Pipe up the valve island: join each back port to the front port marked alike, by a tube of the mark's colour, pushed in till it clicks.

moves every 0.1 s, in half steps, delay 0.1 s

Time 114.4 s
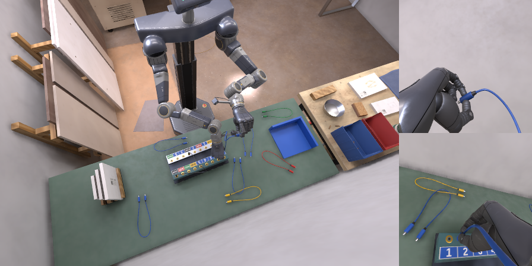C570 R539788318526597497496498400000t515538624i516556626m507545562r490543556l478542551e452744376 L549700319512557418484582555001t518465606i519444607m506455563r490457556l478458551e587731424

Rt501505499i501495499m500499503r500499503l501499502
Rt501504499m500499504r500499503l501499503
Ri501496499m500499504r500499503l500499503
R501500503t501504499m500499504r500499503l500499503
R507502504i500496499r500499503
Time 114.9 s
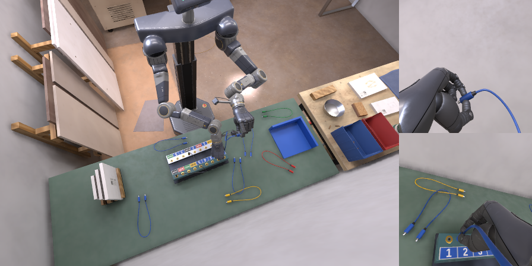C570 R539788318526597497496498400000t515538625i516556626m507544567r490542560l478540554e452744376 L550700319512557418484582555001t518465606i519444607m506455563r490457556l478458551e587731424

R513504505t500503499m500500503l501499502
R518506505r500499502
R516506504l501500502
R510506503m500500501
R503504504i501497499r500500501
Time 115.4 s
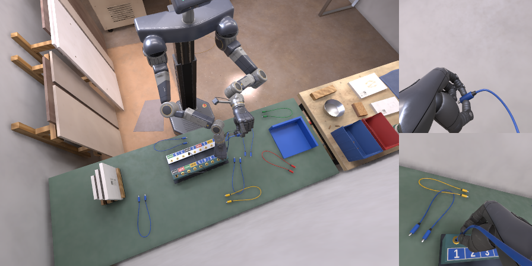C570 R544790318526597497496498400000t514537625i516556626m507543571r490540563l479539557e456743376 L550700319512557418484582555001t518465606i519444607m506455563r490457556l478458551e587731424

hold
Rm500500501
Ri500497499
hold
R497500501
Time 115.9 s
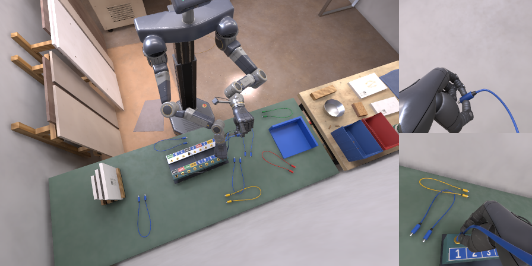C570 R544790318526597497496498400000t514538625i516556626m507543572r490540564l479540558e457743377 L549700319512557418484582555001t518465606i519444607m506455563r490457556l478458551e587731424

R497502501
R497504501
R496510503499500502500
R495514504496500503500
R497518505495500504500
